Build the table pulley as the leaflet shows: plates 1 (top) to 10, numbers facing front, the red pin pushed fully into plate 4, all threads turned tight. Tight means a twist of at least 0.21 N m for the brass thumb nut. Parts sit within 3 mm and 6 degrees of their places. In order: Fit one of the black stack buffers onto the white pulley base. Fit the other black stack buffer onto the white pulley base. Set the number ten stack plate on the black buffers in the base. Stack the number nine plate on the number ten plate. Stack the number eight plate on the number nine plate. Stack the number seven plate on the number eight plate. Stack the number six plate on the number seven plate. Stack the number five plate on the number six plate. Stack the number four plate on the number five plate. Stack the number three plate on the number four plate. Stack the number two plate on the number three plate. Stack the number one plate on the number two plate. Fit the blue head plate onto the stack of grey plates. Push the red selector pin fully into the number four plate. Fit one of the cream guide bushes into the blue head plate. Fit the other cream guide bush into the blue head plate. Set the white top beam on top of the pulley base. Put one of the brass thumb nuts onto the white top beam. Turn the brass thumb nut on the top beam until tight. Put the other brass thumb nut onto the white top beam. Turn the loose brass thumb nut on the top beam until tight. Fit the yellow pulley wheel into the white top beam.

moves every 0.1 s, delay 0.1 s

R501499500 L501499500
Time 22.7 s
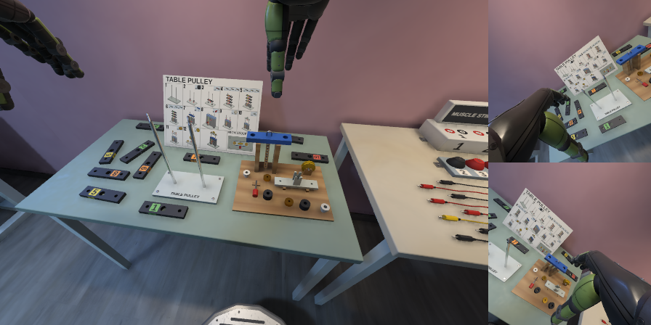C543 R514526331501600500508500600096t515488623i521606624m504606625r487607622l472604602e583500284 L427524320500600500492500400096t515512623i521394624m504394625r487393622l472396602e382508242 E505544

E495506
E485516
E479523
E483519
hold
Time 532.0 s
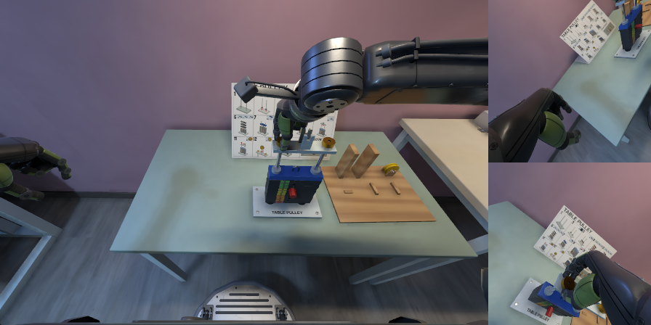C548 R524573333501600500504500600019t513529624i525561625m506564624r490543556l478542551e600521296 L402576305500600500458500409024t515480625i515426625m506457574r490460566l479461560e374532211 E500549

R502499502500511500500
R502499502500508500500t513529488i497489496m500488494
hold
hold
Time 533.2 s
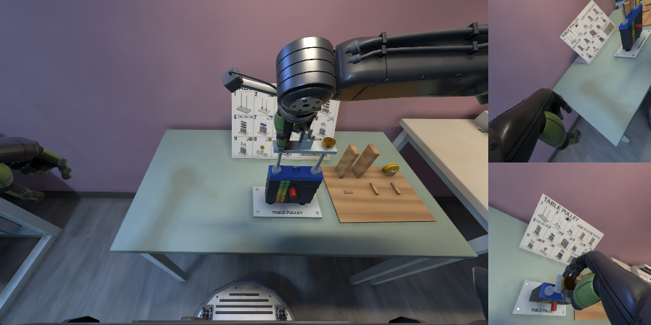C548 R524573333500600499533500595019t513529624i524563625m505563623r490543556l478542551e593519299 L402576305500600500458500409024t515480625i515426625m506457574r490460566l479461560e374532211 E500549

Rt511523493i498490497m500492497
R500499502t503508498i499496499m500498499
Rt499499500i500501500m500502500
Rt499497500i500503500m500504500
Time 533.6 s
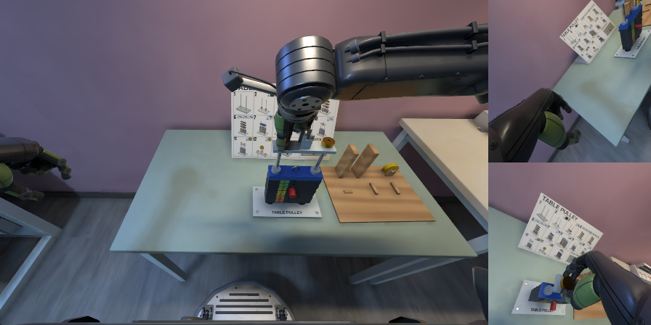C548 R524573333500600500533500594021t513528624i524563625m505563623r490543556l478542551e592519299 L402576305500600500458500409024t515480625i515426625m506457574r490460566l479461560e374532211 E500549

Rt501496500i500505500m500505501
Rt502492499i500509500m500509501r500498504l501498502
Rt503493499m501506501r500499504l500499503
Rt502496500m501504501r500498507l500499504
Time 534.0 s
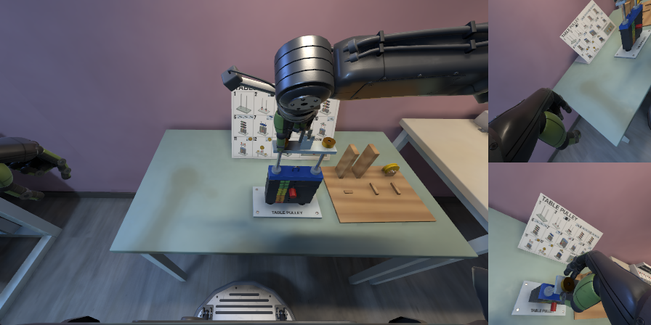C548 R524573333501600500534500594037t514520624i524571625m505572624r490541559l478541553e592518299 L402576305500600500458500409024t515480625i515426625m506457574r490460566l479461560e374532211 E500549

R501500499500498500500t501500500l500499503
R501500499500489500500t500502501m500501501r500500504l501497504e509500495
R501499500500477500500r500500502l501498503
R502499500500462500500r500500502l501499503
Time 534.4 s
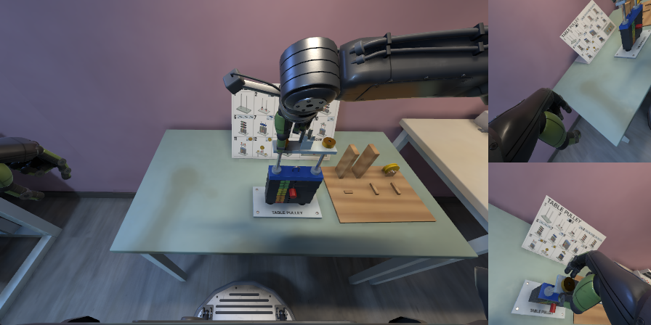C548 R524573333501600500523500597038t515520624i524573625m506573625r490541564l479539557e594519298 L402577305501600500458500409024t515480625i515426625m506457574r490460566l479461560e375532211 E500549

R502500499500452500500
R502499499500450500500r500500501
R501499500500451500500l500501501e528522484
R501499501500452501500
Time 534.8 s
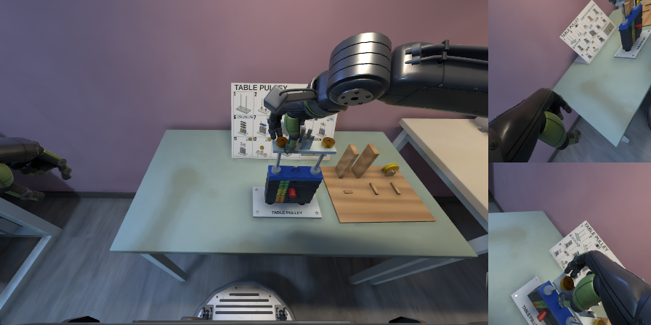C548 R524573333502600499456501590038t515520625i524573625m506573625r490541565l479538559e608528292 L402576305500600500458500409024t515480625i515426625m506457574r490460566l479461560e374532211 E500549

R501499500500454501500
R501499500500457501500e504525504
R501499501500464501500
R501500501500474500500
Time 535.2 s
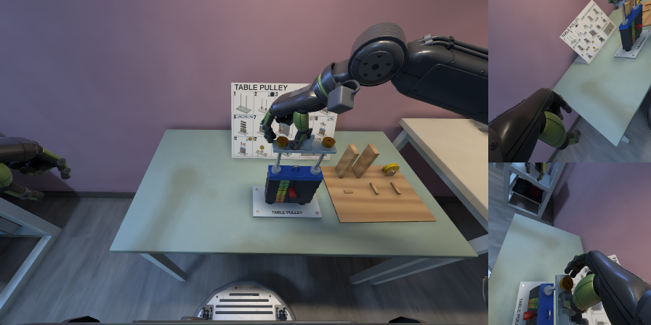C548 R524573333501600499410501544038t515520625i524573625m506573625r490541566l479539560e613537290 L402576305500600500458500409024t515480625i515426625m506457574r490460566l479461560e374532211 E500549

R501500500501487500500
hold
hold
Rt499498500
R503499499t500506500i499495500m500494500
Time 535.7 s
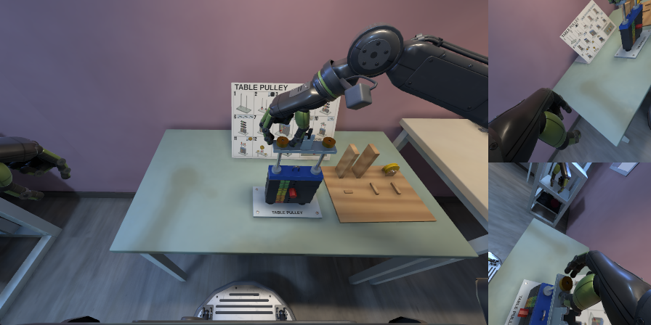C548 R524573333500600500404500528036t515522625i524573625m506573625r490541566l479539560e612540292 L402576305501600500458500409024t515480625i515426625m506457574r490460566l479461560e374532211 E500549

Rt500511500i499489500m500488500
R502500499500500500500i500489500m500488500
Rt500502500i500496500m500495500
Rt500505498i500498499m500498499
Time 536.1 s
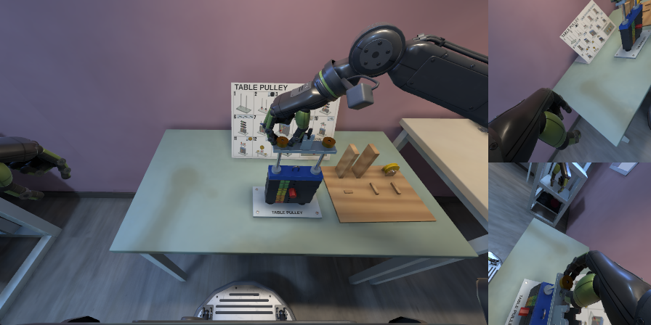C548 R524573333500600500404500528022t515528625i524565626m506564626r490541566l479539560e612540292 L402576305500600500458500409024t515480625i515426625m506457574r490460566l479461560e374532211 E500549

Rt502517495i499493498m500494497r500500498l500500498
Rt503527490i498489496m500490495r500500497
Rt503523492i498490497m500491496l501500497
R500499500500501500500t503525491i498488496m500490495r500500497
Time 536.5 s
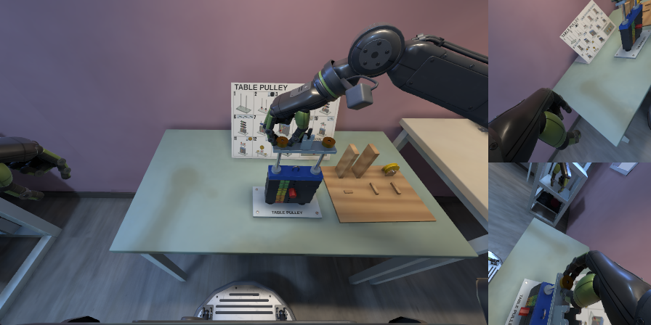C548 R524573333501600500404501528019t515530624i524565625m506563625r490541563l479539558e612540292 L402576305500600500458500409024t515480625i515426625m506457574r490460566l479461560e374532211 E500549

R500499499500510500500t503521493i499490497m499491496r500500497l501501498
R500499499500519500500t503520493m499492496l500500498
R500499500500523500500t505523492i498489497m499490496r500500497l500500498
R500499500500521501500t507526490i498488496m500488495l500500498
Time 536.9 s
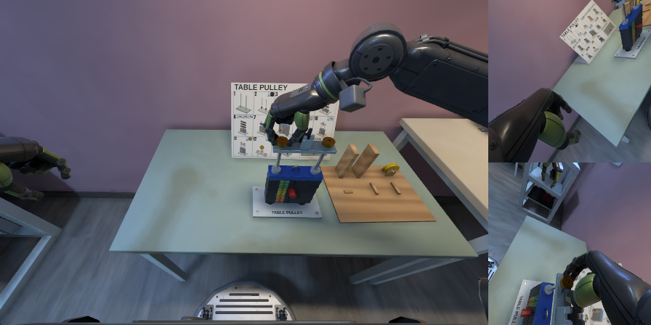C548 R524573333501600499411501546019t511530624i524564625m506564625r490541561l479540555e613538290 L402576305500600500458500409024t515480625i515426625m506457574r490460566l479461560e374532211 E500549

R500499500501513501500t510529489i497488496m500486494r500501497l500501498
R501499501501506500500l500501498
Rt513528489l500501498
Rt514528489r499501498
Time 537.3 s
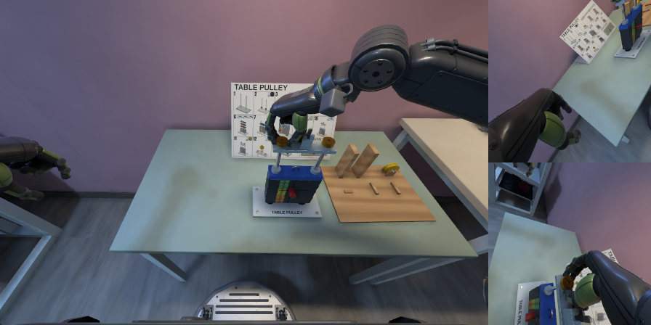C548 R524573333500600500419500559018t509530624i524563625m507564625r490541558l479541553e613537290 L402576305500600500458500409024t515480625i515426625m506457574r490460566l479461560e374532211 E500549

R501499501500502500500
R501499501500510500500t515527490i498490496m499487494l500501499
R501499501500518500500
R500499500500522500500t516526491r500501499
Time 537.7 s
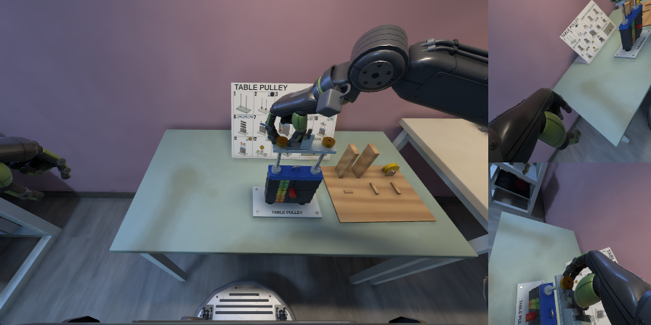C548 R524573333501600500423501564018t509530624i524563625m507564625r490542556l478541551e613536290 L402576305500600500458500409024t515480625i515426625m506457574r490460566l479461560e374532211 E500549

R500499500500522500500i496488497m499490496
R498499498500514501500t516525490i497486496m499494498r500501500
hold
R496499497t516523491i498487496m500497499
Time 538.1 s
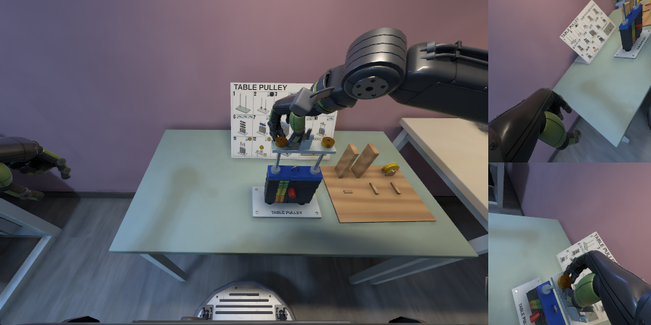C548 R525573333500600500444500583014t511532624i524564625m506558623r490543556l478542551e611533290 L401576305500600500458500409024t515480625i515426625m506457574r490460566l479461560e374532211 E500549

Rt516522492
Rt511516495i498490497m500499500
Rt504506499i499497499m500499500
Rt500499500i500501500m500501500
Rt500498500i500503500m500503500
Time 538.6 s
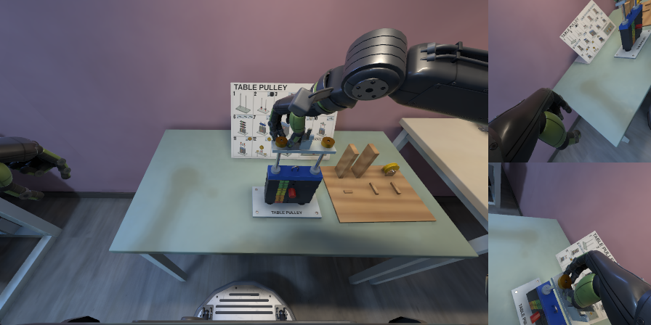C548 R525573333500600500444500583017t509530624i524565625m506559623r490543556l478542551e611533290 L401576305500600500458500409024t515480625i515426625m506457574r490460566l479461560e374532211 E500549

Rt502496500i500505500m500505500
Rt505491500i500509500m500513501r500498503l500498504
Rt507491500i500506500m500515501r500498507l500499503
Rt506493500m500510501r500499505l501498506
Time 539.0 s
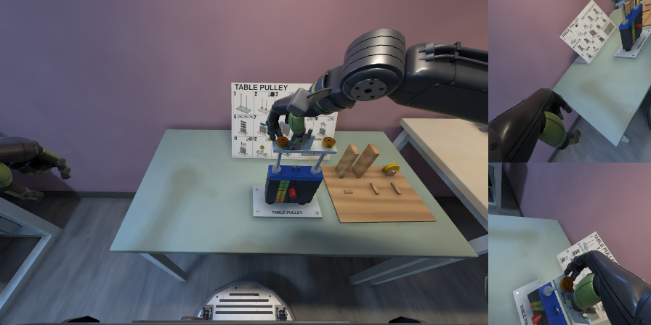C548 R524573333500600500444500583035t513521624i524573625m506571624r490541559l478541553e612533290 L402576305500600500458500409024t515480625i515426625m506457574r490460566l479461560e374532211 E500549

Rt502498500m501503501r500500503l500500503
Rt500501500r500500502l500500503
Rr500500502l500500502
Rr500500502
Rr500500502
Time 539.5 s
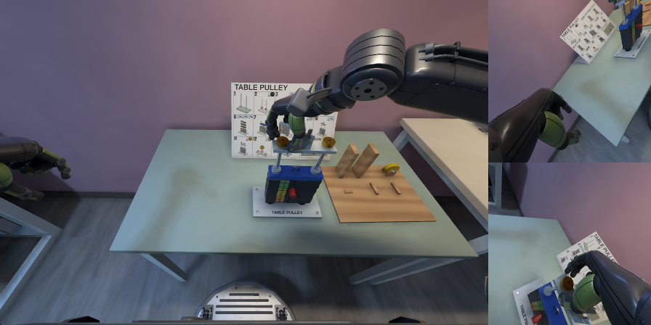C548 R524573333500600500444500583039t515520624i524573625m507574625r490541564l478540558e612533290 L402576305500600500458500409024t515480625i515426625m506457574r490460566l479461560e374532211 E500549

Rr500500502l501500501
hold
Rr500499501
Rr500499501l500499501
R502499500t500505500i500495500m500494500
Rt500511500i500489500m500488500
Ri500489500m500488500
Rt500509500i500495500m500495500
